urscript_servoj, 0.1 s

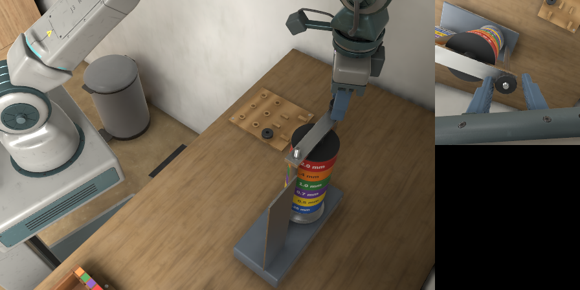R joints 13 51 -70 65 47 92 159, 485 -426 311, -1 0 -100, 77 64 0, 40. Torso joints 522. Base. Camera 58 -698 822, 33 51 -79, 80 -60 -5
servoj([0.2318, 0.8950, -1.2176, 1.1278, 0.8158, 1.5992, 2.7697])
rq_move(162)
set_torso([0.522])
set_base([0.000, 0.000, 0.0000])

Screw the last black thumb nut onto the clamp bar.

servoj([0.2389, 0.8869, -1.2192, 1.1092, 0.8104, 1.6173, 2.7740])
set_base([0.000, 0.000, -0.0006])
